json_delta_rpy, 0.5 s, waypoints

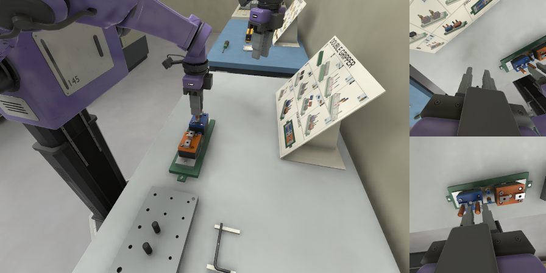R 419 70 127, 0 0 -100, 4 -100 0, 23. L 580 246 252, 0 0 -100, -67 -75 0, 26. Base. Camera 580 -408 471, -20 71 -68, 96 27 0

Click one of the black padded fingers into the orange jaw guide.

{"right": {"position": {"x": 3.2, "y": -83.4, "z": 38.9}, "rotation": {"roll": 0.0, "pitch": 0.0, "yaw": -0.5}, "grip": 0.29}, "left": {"position": {"x": -0.1, "y": -0.8, "z": 0.4}, "rotation": {"roll": 0.1, "pitch": 0.2, "yaw": 0.0}}, "base": {"forward": -0.3, "left": -0.1, "turn_left": 0.1}}
